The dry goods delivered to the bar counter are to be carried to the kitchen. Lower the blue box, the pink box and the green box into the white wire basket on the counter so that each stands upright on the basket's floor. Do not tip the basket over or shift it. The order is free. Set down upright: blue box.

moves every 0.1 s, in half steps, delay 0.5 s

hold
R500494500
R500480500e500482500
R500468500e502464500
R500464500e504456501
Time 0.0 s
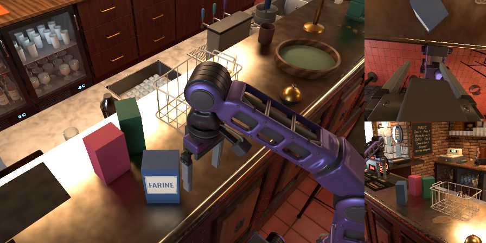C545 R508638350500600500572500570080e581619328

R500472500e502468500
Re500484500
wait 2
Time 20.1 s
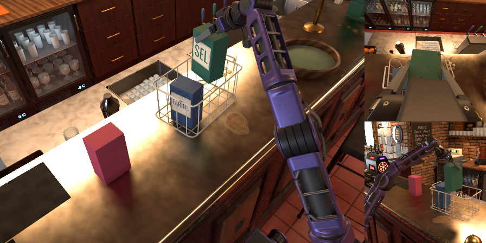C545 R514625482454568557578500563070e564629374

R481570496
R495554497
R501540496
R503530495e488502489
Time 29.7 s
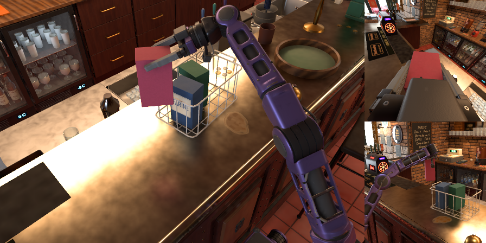C545 R471614434409539489488500599070e565626370

R578488580500528500500e522500511
R578488580502528500500
R580490580500528500500
R578492580500528500500
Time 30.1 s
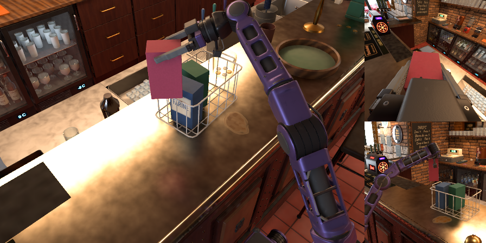C545 R481612445408540501501500600070e568625371

R578492580500528502500
R577494578500530500500
R580498582502530500500
R577502578502530502500
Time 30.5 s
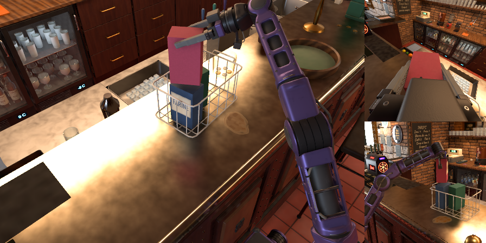C545 R497610463411541520522500598070e573626375

R569514573500530502500
R555526561500526500500
R535546546500524500500e479490479
R518566532500524500500
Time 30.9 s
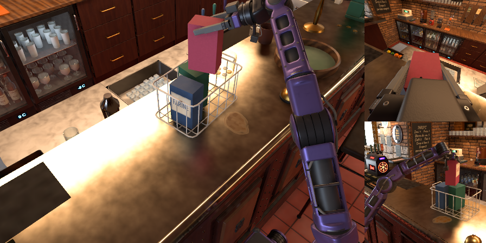C545 R514610480417541539542500591070e577628380

R502582512500520500500
R498594502498518498500
R495598497498516498500
R493596495498512498500
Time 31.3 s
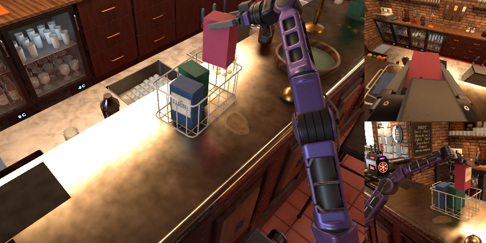C545 R526617495427540555560500580070e577628380

R497586496498508500500
R500572498498504500500e489502493
R499556496e490504499
R499542496
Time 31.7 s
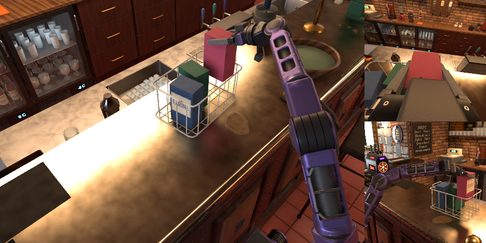C545 R526637498435540565571499571070e572623369

R501530496
R501522496
R502514498
R502506498
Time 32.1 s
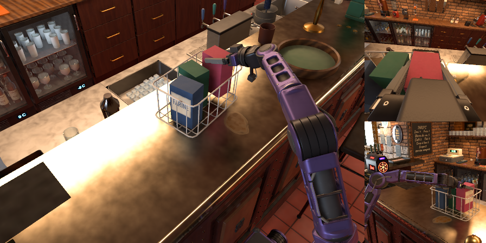C545 R525654498438540567573500568070e570623367

hold
R500502498
hold
hold
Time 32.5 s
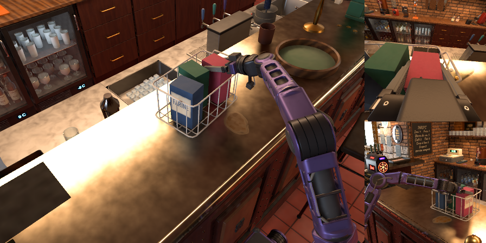C545 R525660498438540567573500568070e570623368

R500504498500500498510
R500502498500500498507
hold
R500498500
R504494497
R509488491
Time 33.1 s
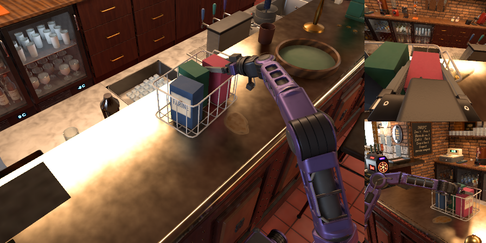C545 R525660498438540567573500568070e570623368

R518476481
R524464472
R535450461
R540442452
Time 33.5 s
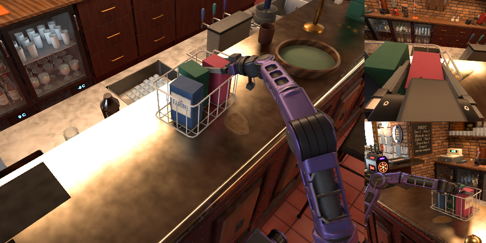C545 R525660497438540567573500568077e571623368

R535444447498500500500
R525452450498500500503
R517466463
R511480478
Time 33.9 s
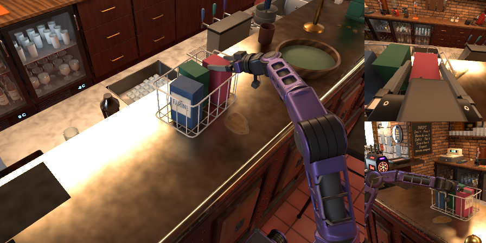C545 R530652492438540567573499568077e575618361

R505492491
hold
R500500500
hold
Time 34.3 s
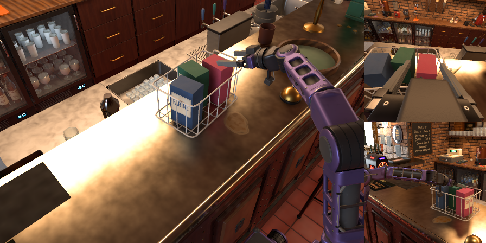C545 R537642481438540567574500568080e584613351

hold
hold
R498500500
hold
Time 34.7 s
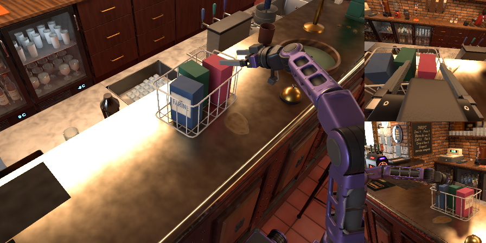C545 R537641480438541567574500568080e585612350

R498500502
hold
hold
hold
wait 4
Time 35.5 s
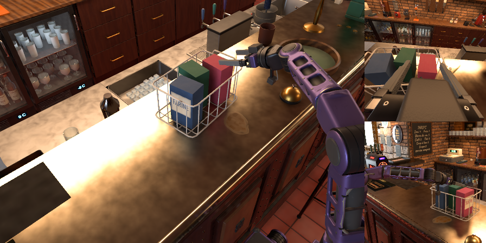C545 R537641480438541567573500568080e584613350

hold
hold
hold
hold
